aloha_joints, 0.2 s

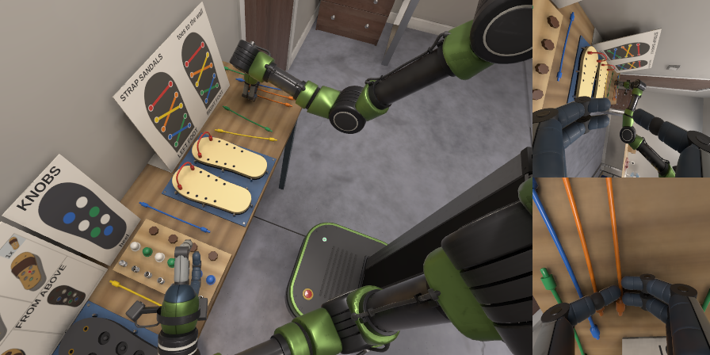R joints 6 24 79 -41 -93 -101, 619 -358 822, 5 -3 -100, 0 100 -3, 1, tips 0 -9 130, 12 9 131, -12 8 131. L joints 42 5 105 120 -98 112, 479 275 1050, 41 -87 -27, 5 -27 96, 27, tips 0 22 129, 12 -21 131, -12 -21 131. Torso joints 589. Base. Camera 304 363 1586, 16 -46 -87, -93 -37 3
[0.726, 0.081, 1.840, 2.091, -1.709, 1.952, 0.21, 0.000, 0.022, 0.129, 0.012, -0.021, 0.131, -0.012, -0.021, 0.131, 0.111, 0.420, 1.374, -0.723, -1.628, -1.766, 0.00, 0.000, -0.009, 0.130, 0.012, 0.009, 0.131, -0.012, 0.008, 0.131, 0.589, 0.000, 0.000, 0.000]

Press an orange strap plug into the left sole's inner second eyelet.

[0.727, 0.081, 1.842, 2.091, -1.709, 1.953, 0.21, 0.000, 0.023, 0.129, 0.012, -0.022, 0.131, -0.012, -0.021, 0.131, 0.112, 0.428, 1.430, -0.725, -1.675, -1.807, 0.00, 0.000, -0.006, 0.130, 0.012, 0.003, 0.131, -0.012, 0.008, 0.130, 0.589, 0.000, 0.000, 0.000]
